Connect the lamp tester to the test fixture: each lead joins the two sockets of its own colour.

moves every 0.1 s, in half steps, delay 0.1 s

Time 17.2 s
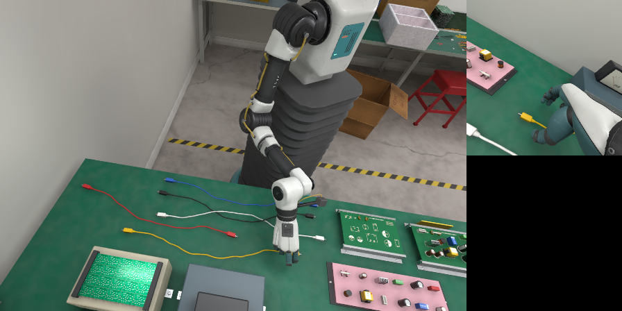C552 R560702314522598497488500401053t515512625i524579626m506582625r490540566l478539560e531656418

Rt500509500i500494500m500489500
Rt500508500i500494500m500495500
Rt500503500m500496500
Ri500498500m500499500
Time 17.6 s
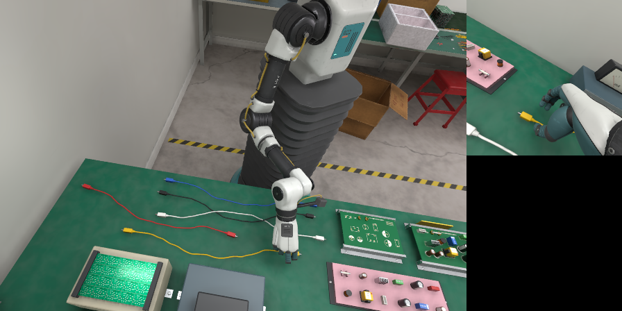C552 R560703315522598497488500401032t515523625i524570626m506570625r490540566l478539560e531656418

R506506501t501513497i499492498m500492498r500500498l501500498
R513522502t500502500i500500499m500499500r500500499l501500499
R518540501i500501500
R518546499r500500501
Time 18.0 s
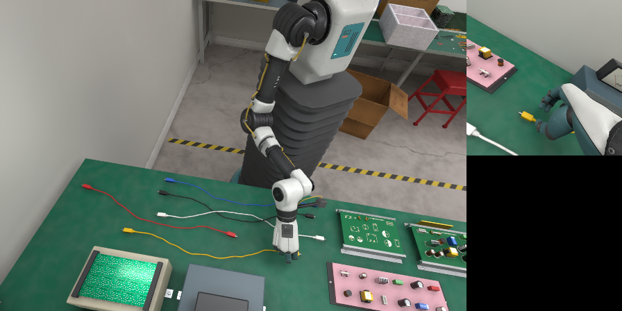C552 R562705315522598497488500401021t516529624i523565625m506566625r490540565l479539559e534657418

R514544500
R506532501
R502518502
hold
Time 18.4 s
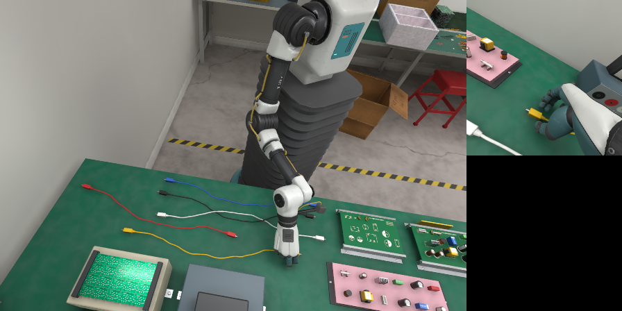C552 R564713314522598497488500401027t515525625i523568625m506567625r490540566l479539559e537657418

Rm500502501
Rm501503502
hold
Rt500506500i500495500m500498502
R501502506504502499500m500497501
R499500508506502499500i500495500m500497501
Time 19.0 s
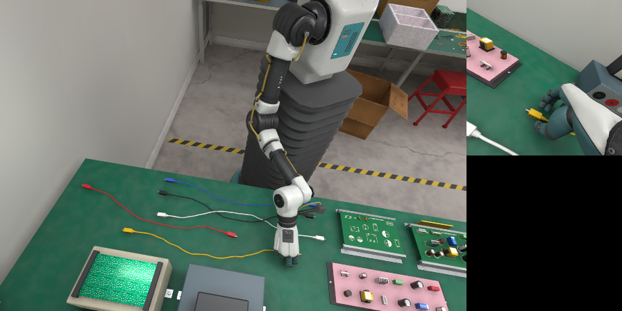C552 R563713314522598496488499401023t515528625i524566626m506566625r490540566l479539559e537657418

Rt500505500i500495500m500495500
Rt500505500i500495500m500495500
Rt500505500i500495500m500495500
Rt500505500i500495500m500496501
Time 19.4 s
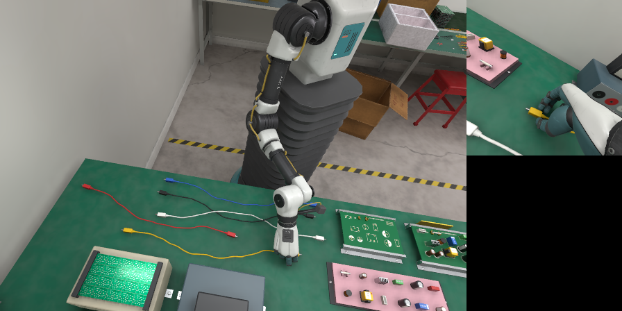C552 R563713314522598498487501401012t515534625i524560626m507562625r490540566l479539559e537657418

Rt500500499i500499500m500496501
Rt500508497i499495498m499498499
Rt503527489i497486495m499490495r500501498l500500498
R501502504t505540479i496479490m499484490r500500497
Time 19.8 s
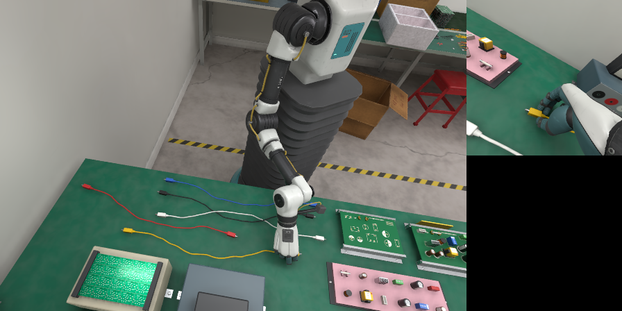C552 R563713314522598498487501401010t515534624i524559626m507558625r490540566l479539559e537657418

R500492502500504500500t508546471i495474487m499479488l501500497
R500478500500508500500t508545472m498480488r500500497
R498462500500516500500t507542475i496476489m496482490r500500497l501501497
R490450504502524498500t506536481i496480491m499485492
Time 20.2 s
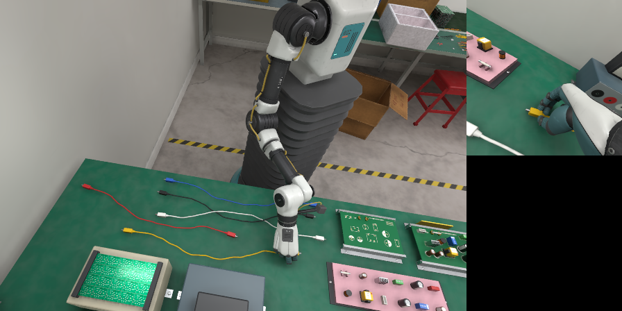C552 R563711314522597497484501401005t513538624i524559626m505557624r490540562l479539556e537657418

R475454508504532497500t505529487i497483494m500488495r500500497l500500498
R460466513506536497500t504525490i498485495m499490496l500500498
R450476515506540497500t504523491i497486495m500490496r500501497l500500498
R448480515506540497500t504521492i497487495m500491496l500501498
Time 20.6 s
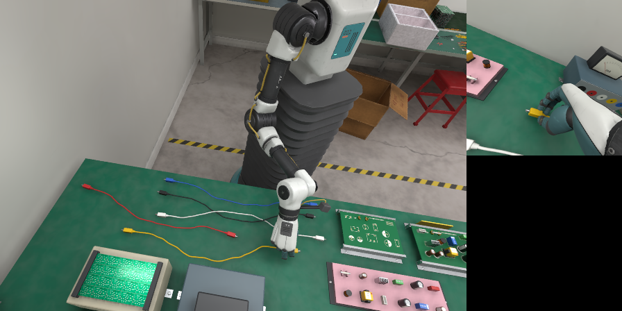C552 R558704316523597495463504407006t513537624i524559626m506558625r490540559l479540553e533657420

R448480515506540497500t504518494i498489496m500492497r500501498
R448480517506540497500t503516495m500493498r500501498l500501499
R448480517506540497500t503516495i498490497m500494498l500501499
R450482517506540497500t503515495i498491497r500501499
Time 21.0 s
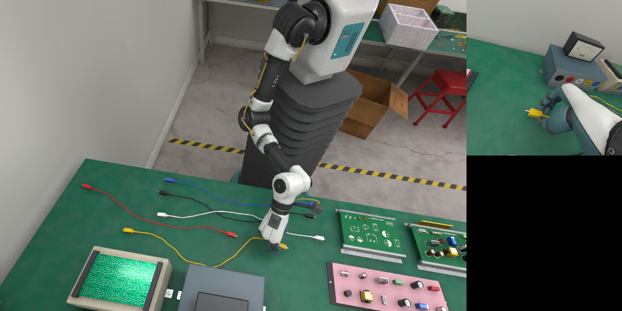C552 R547700319524597491439508421007t513536625i525558626m506558625r490541557l478541552e528656421

R450482515506540497500t503513496i498492498m499495498r499501499
R450480515506540497500t502511497i498493498m499496498r499502499
R450482515506540497500t502509498m499497499r500501500
R450484515506540497500t502508498i499494498r500500501l500500501
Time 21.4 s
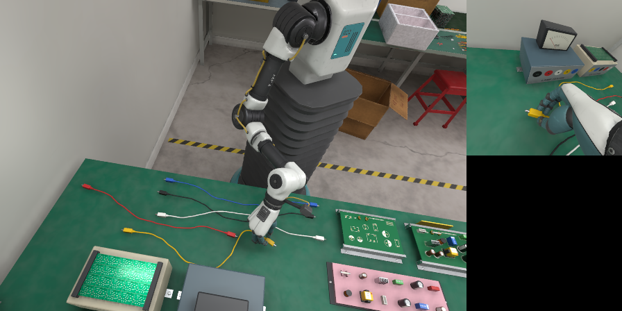C552 R537697322524596488421512440007t514536625i524559627m506558625r490543556l478541551e521654420

R450490515508542497500t502507498m500498499r500499502l501499502
R448494515508540497500t502508498r500499503l501499503
R450498515506540497500t502507498r500499503
R450500517506540497500i499495498r500499503l500499502
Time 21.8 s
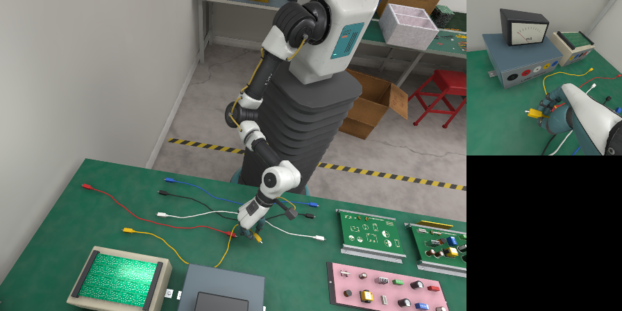C552 R527696325523596486408517465008t514535625i524558626m506558625r490542559l479541553e515651419

R450500517506540497500t502506499m500498500l500499502
R448500515506540497500t502507498r500500502
R450500515506540497500t502508498m500498499r500500501
R450500515506542497500
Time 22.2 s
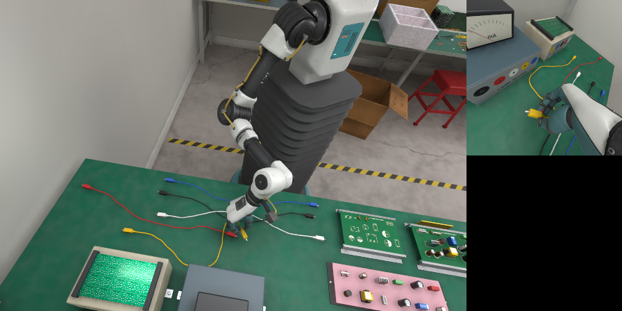C552 R517696328521596483402520491008t514535625i524558626m506558626r490541561l478539556e508647417

R450498515506540497500r500500499
R450498515505540495500
R453502510505540495500t502509497m500497499l501501499
R456504506506538497500i499494498
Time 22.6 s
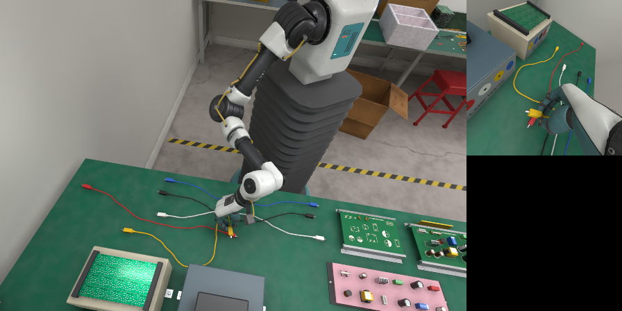C552 R507697331519596480404523519008t514535625i524558626m507558625r490541561l478539556e501641414

R471506495506530497500t502510497r500501499
R486508488504520499500t502512497i498493498m499496499r500501498l500500499
R496506489502510500500t502515496i498491498m499494498l500500498
Rr500501497
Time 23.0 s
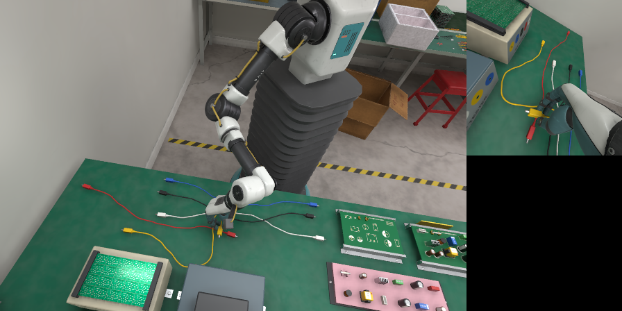C552 R501699330517596480410524537008t514536625i524558626m506558625r490542560l479540554e502641410

R502498500500500500500t502513496i498492497m500495498l500501498
Rt502511497i498493497m500496498
Rt502509498i499494498m500497499
R502496500t502508498r500499501l500500501
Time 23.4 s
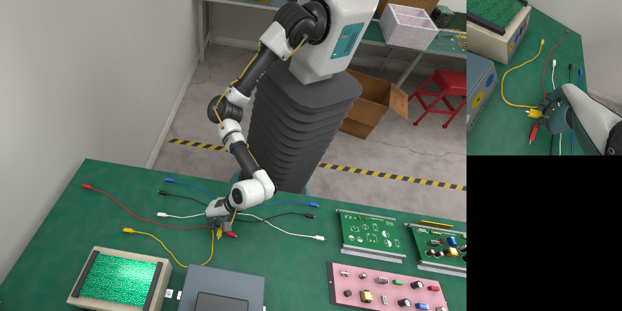C552 R501699330517596480410524538007t514536625i524558626m507558625r490543557l478541552e502641410

R500496488502500500500r500499502l501499502
R497494468504498499500t502507498i498495498m500498499r500499503
R495494446508498499500r500499503l501499502
R492494432508496501500t502506498l500500502
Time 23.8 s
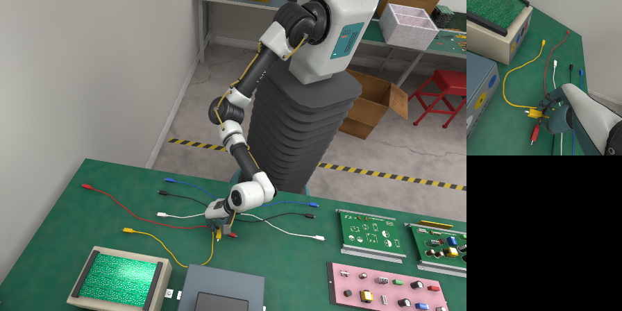C552 R500699326518597482410523537008t514535625i524558626m507558626r490541560l479540554e506641404

R493496434506498501500i499495499r500500502l500500502
R495500446504498501500t501506499r500500502l500500502
R497500458t501508498
R499500470i499494498
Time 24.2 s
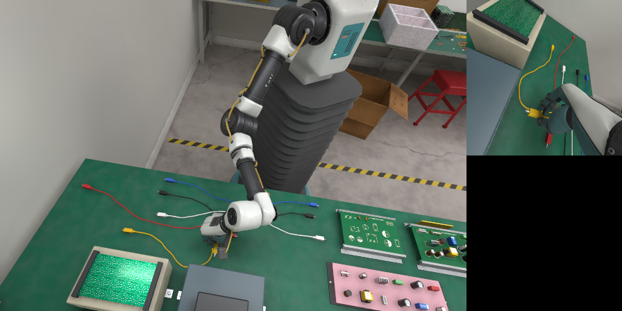C552 R498699314518597487410522537008t514535625i524558627m507558625r490541562l479540556e517640392

R499498482498500500500i499495498
Rt501507498
hold
R500496502t502506499
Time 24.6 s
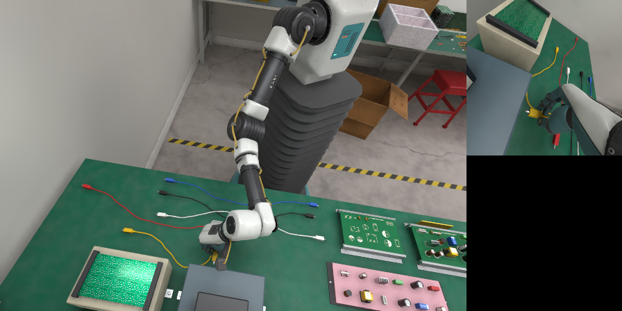C552 R498699311518597486410522537008t514535625i524558626m507558625r490541563l479540557e519639389

hold
Rr500500501l500499501
R500496500498500500500
R499496494492498501500
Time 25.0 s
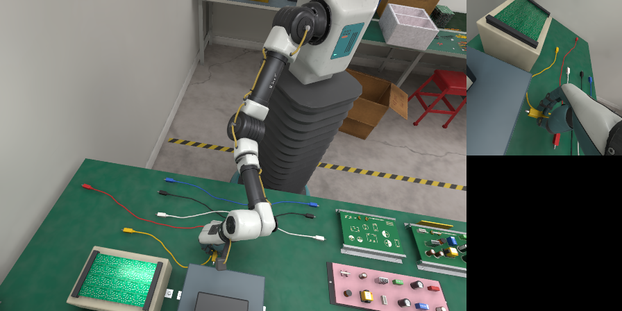C552 R498699311518597486410522537008t514534626i524558626m507558625r490541563l478539557e519639389

R498496488488496502500
R497496484
R499496482496502501500r500500501
R501496484500506500500
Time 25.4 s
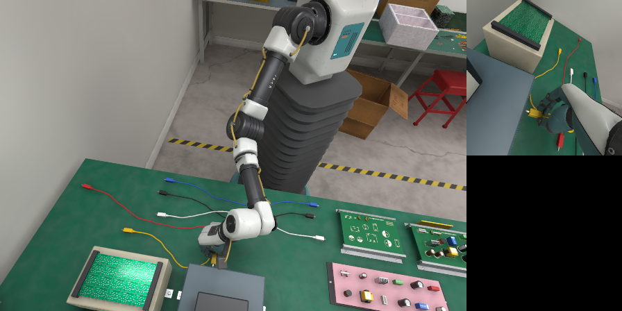C552 R497699308518597481409523534008t514534626i524558626m507558625r490541564l478539558e520639389

R504496487502508500500
R503494491
hold
hold
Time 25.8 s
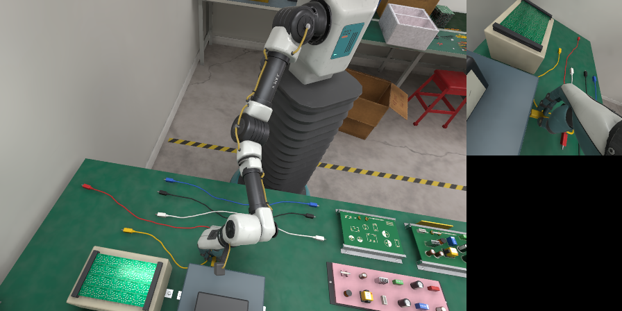C552 R497700306517597482410523538008t512535625i524558626m507558625r490541564l478539558e522638386

R501494492
R500494486500500500500
R501492482502504500500
R503492479502506500500
